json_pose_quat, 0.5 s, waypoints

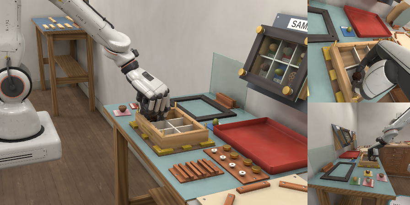R 518 -85 42, 2 7 -100, 68 -73 -4, 13, tips 21 43 175, 23 91 176, 9 64 89, -14 61 79, -31 60 72. Base. Camera 19 -1267 555, 37 87 -33, 92 -39 1
{"arm": {"position": [0.518, -0.085, 0.042], "rotation": [0.030, -0.931, -0.364, -0.025], "gripper": 0.013, "thumb": [0.021, 0.043, 0.175], "index": [0.023, 0.091, 0.176], "middle": [0.009, 0.064, 0.089], "ring": [-0.014, 0.061, 0.079], "little": [-0.031, 0.060, 0.072]}, "base": [0.000, 0.000, 0.000]}

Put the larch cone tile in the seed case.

{"arm": {"position": [0.519, -0.084, 0.074], "rotation": [0.030, -0.930, -0.366, -0.024], "gripper": 0.030, "thumb": [0.020, 0.032, 0.177], "index": [0.021, 0.103, 0.179]}}
